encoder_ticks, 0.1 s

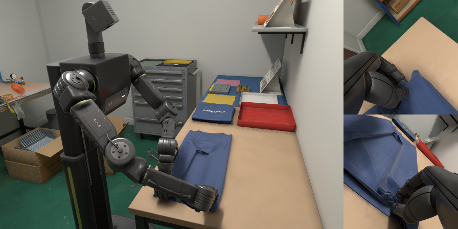R joints 48 22 -53 36 109 -72 -102, 554 -144 813, 0 28 -96, -1 96 28, 2, tips 13 35 103, 17 49 106, 3 50 105, -11 45 103, -23 45 92. L joints 44 -2 -80 75 49 -68 -17, 376 -146 814, 0 28 -96, -1 96 28, 0, tips 14 -38 102, 18 -49 105, 3 -46 104, -11 -44 102, -24 -45 92. Torso joints 799. Base. Camera 694 -924 1496, -30 88 -37, 95 32 -2
2595,2297,1445,2462,3292,1234,884,2,13,35,103,17,49,106,3,50,105,-11,45,103,-23,45,92,2553,2026,1139,2907,2603,1274,1858,0,14,-38,102,18,-49,105,3,-46,104,-11,-44,102,-24,-45,92,799,0,0,2048

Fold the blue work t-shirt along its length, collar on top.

2596,2295,1446,2458,3292,1232,882,0,15,54,94,17,36,100,4,42,102,-10,44,102,-23,45,92,2554,2027,1140,2905,2605,1273,1856,0,16,-53,95,17,-36,100,4,-43,102,-11,-44,102,-23,-45,92,798,0,0,2048
